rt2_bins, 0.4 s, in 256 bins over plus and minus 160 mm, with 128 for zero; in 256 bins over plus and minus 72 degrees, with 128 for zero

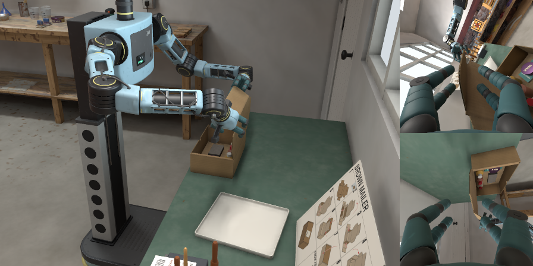R 531 -227 1030, 13 72 -68, -98 19 2, 52, tips 18 -34 131, 19 34 131, -19 34 131, -19 -34 131. L 478 104 1031, 2 -100 0, -42 -1 -91, 39, tips 19 27 131, 19 -28 131, -19 -28 131, -19 28 131. Base. Camera 759 -1394 1619, -25 85 -46, 96 28 1

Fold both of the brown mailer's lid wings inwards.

0 128 128 128 128 128 128 135 128 128 128 128 128 128 128 128 128 128 128 128 128 143 129 128 128 128 156 128 131 128 128 125 128 128 125 128 128 130 128 128 128 128
